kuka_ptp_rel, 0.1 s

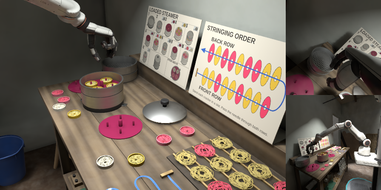R joints -20 39 78 -49 33 46, 822 225 166, 11 -4 -99, 99 -7 11, 42, tips 21 33 177, 33 95 178, 9 98 178, -14 57 94, -30 56 84. Torso joints 527. Base. Camera 97 -898 613, 59 67 -45, 75 -66 -1

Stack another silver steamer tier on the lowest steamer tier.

PTP_REL {A1 -1.89, A2 1.73, A3 -1.04, A4 -8.25, A5 2.30, A6 9.27}
GRIP(31.2)
SET_index({index_x 0.0, index_y -2.6, index_z 0.0})
SET_middle({middle_x 0.0, middle_y -0.9, middle_z 0.1})
